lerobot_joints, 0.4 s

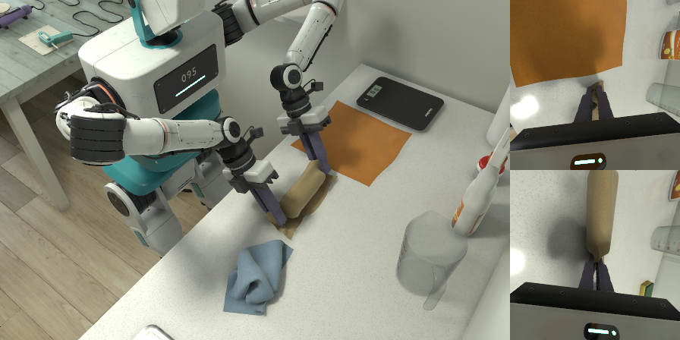R joints 124 21 -125 124 -111 56 19, 465 -60 938, 52 10 -85, 85 -2 52, 7. L joints 121 39 -125 132 -116 62 14, 457 140 939, 53 -6 -85, 85 8 52, 11. Torso joints 340. Base. Camera 864 -595 1837, -44 51 -74, 77 64 -3
{"right_j1.pos": 123.7, "right_j2.pos": 21.0, "right_j3.pos": -125.1, "right_j4.pos": 124.0, "right_j5.pos": -110.9, "right_j6.pos": 55.6, "right_j7.pos": 19.2, "right_grip.pos": 5, "left_j1.pos": 121.2, "left_j2.pos": 38.9, "left_j3.pos": -124.6, "left_j4.pos": 132.1, "left_j5.pos": -116.1, "left_j6.pos": 61.9, "left_j7.pos": 14.0, "left_grip.pos": 9, "t1.pos": 339.8, "forward.pos": 0.0, "left.pos": 0.0, "turn_left.pos": 0.0}

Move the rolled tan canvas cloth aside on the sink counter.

{"right_j1.pos": 125.0, "right_j2.pos": 24.2, "right_j3.pos": -123.9, "right_j4.pos": 123.0, "right_j5.pos": -92.7, "right_j6.pos": 53.9, "right_j7.pos": 5.3, "right_grip.pos": 5, "left_j1.pos": 123.0, "left_j2.pos": 38.3, "left_j3.pos": -122.7, "left_j4.pos": 130.1, "left_j5.pos": -98.2, "left_j6.pos": 60.5, "left_j7.pos": 4.5, "left_grip.pos": 5, "t1.pos": 340.2, "forward.pos": -0.1, "left.pos": 0.1, "turn_left.pos": 0.0}
